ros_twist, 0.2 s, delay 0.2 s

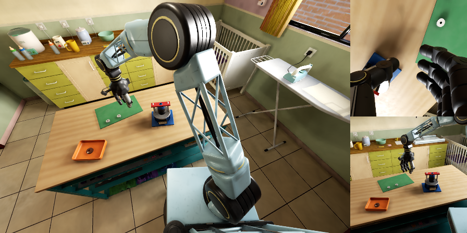R 588 494 204, 0 -1 -100, 75 66 0, 35, tips 0 -30 176, 30 28 178, 0 28 178, -30 29 178. Camera 15 200 784, 61 -2 -79, -4 -100 0

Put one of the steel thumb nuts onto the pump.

twist: {linear: {x: -0.011, y: 0.217, z: -0.095}, angular: {x: -0.02, y: 0.01, z: 0.58}}
gripper: {position: 0.035}
thumb: {thumb_x: 0.000, thumb_y: 0.000, thumb_z: 0.000}
index: {index_x: 0.000, index_y: 0.000, index_z: 0.000}
middle: {middle_x: 0.000, middle_y: 0.000, middle_z: 0.000}
ring: {ring_x: 0.000, ring_y: 0.000, ring_z: 0.000}
